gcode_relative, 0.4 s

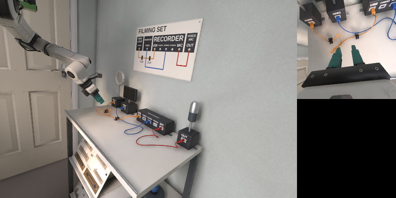R 733 75 125, 62 -1 -79, -1 -100 0, 33. Base. Camera 354 -712 383, 69 68 -25, 72 -69 12

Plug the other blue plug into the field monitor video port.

M2
